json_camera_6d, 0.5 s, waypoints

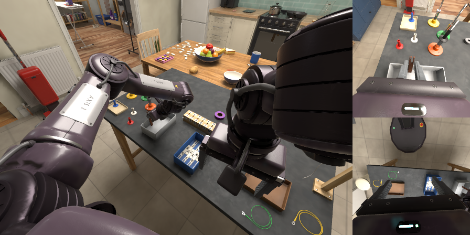R 112 124 321, 0 72 69, -87 -35 36, 110. L -137 -15 800, -59 18 79, 60 -56 57, 17. Camera 634, 0 -72 -70
{"right": {"position": [0.112, 0.124, 0.321], "rotation": [-0.500, 0.603, -0.622, -0.866, -0.346, 0.361], "gripper": 0.110}, "left": {"position": [-0.137, -0.015, 0.800], "rotation": [-0.546, -0.807, -0.226, 0.596, -0.563, 0.573], "gripper": 0.017}}

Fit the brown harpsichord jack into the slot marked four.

{"right": {"position": [0.112, 0.124, 0.321], "rotation": [-0.500, 0.603, -0.621, -0.866, -0.347, 0.360], "gripper": 0.110}, "left": {"position": [-0.139, -0.018, 0.799], "rotation": [-0.593, -0.773, -0.225, 0.563, -0.598, 0.571], "gripper": 0.040}}
